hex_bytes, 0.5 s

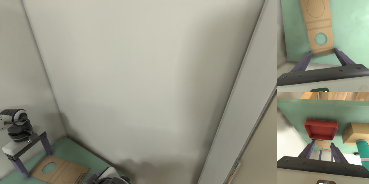R -194 513 256, -57 70 43, -61 0 -79, 69. L -448 559 376, -1 100 0, -29 0 -96, 99. Base. Camera 571, 0 46 89, 100 0 0

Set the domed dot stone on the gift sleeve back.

8008008008008008007668117FB7BB7F2565801444800800800
